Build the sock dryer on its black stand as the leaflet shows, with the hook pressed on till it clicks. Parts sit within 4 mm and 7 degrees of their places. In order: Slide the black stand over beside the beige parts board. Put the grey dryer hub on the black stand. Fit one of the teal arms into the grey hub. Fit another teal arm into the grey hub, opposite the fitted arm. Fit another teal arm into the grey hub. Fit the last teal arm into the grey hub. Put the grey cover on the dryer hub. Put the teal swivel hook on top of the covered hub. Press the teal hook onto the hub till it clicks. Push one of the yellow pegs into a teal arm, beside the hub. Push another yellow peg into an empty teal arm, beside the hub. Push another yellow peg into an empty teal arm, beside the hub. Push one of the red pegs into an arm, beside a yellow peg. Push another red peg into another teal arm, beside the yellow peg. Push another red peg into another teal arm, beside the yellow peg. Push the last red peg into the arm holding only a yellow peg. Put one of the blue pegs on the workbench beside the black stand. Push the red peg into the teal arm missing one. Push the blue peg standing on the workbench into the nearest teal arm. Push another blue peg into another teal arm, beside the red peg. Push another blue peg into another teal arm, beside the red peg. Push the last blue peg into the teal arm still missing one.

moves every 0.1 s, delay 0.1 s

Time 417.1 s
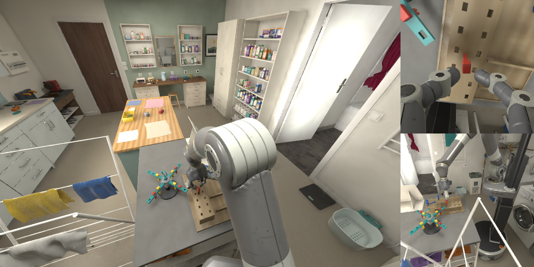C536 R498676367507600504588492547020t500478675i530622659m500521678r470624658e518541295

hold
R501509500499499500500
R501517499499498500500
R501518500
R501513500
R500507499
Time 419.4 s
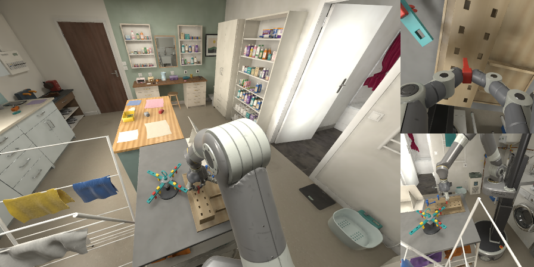C536 R498675367506600504586493551007t500483674i530607671m500513677r470610669e518541295

R482465519499492500500r500498501
R474477528499492499500r500498501
R469489534499492499500r500497502
R467498536499491500500
R466501535500492500500
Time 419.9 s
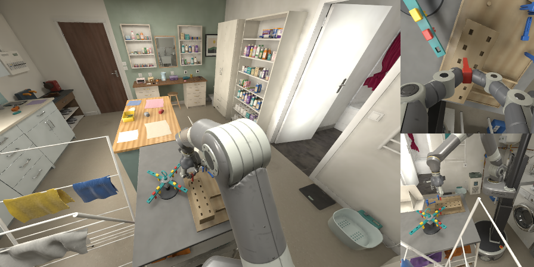C536 R484664383507600503576493564007t500484674i530608670m500513677r470604673e514546302

R464502533501492500500
R460502529500492500500r500501499
R458502524500492500500
R456502519501492500500r500500499
R454501513501491500500r500498501
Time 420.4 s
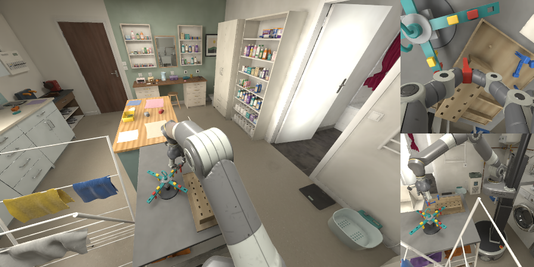C536 R461665398507600504565493575007t500484674i530608670m500513677r470603672e502562314

R452501508500491501500r500496502
R452502504500492500500r500495503
R452502500501492500500
R451501497501492501500
R454501497500492501500
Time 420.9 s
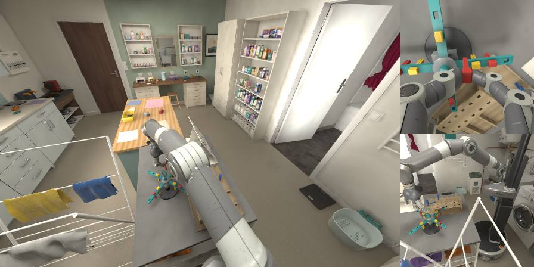C536 R437665399507600504554493584007t500484674i530608670m500513677r470598675e489579319

R459503498500493500500
R469507499500495500500
R482511499
R494513500
R499512501
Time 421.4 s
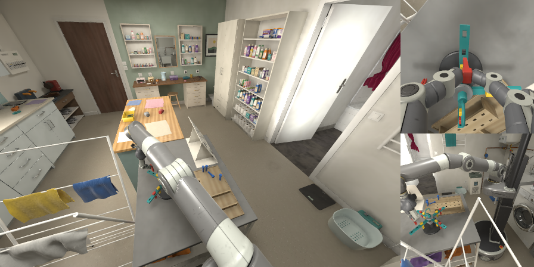C536 R420669398507600505546493589007t500484674i530608670m500513677r470598676e481597321

R500509500
hold
hold
hold
hold
